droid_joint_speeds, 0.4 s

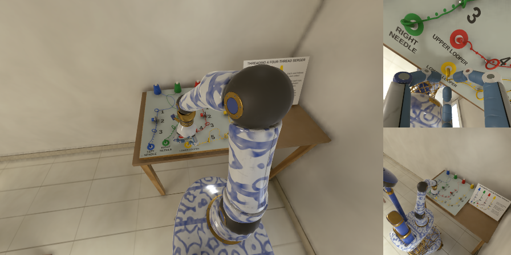R joints -8 14 12 123 -4 43 101, 406 121 827, 1 1 -100, 19 -98 -1, 26, tips 0 -21 133, 18 10 133, -19 11 133. Torso joints 408. Base. Head -6 51. Camera 15 143 1426, 62 -7 -78, -11 -99 0

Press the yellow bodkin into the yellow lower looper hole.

[0.11, -0.23, -0.05, -0.01, 0.09, 0.23, -0.10, 0.72, 0.000, -0.017, 0.000, 0.016, 0.010, 0.000, -0.013, 0.006, 0.000, 0.000, 0.000, 0.000, 0.000, 0.00, 0.00]
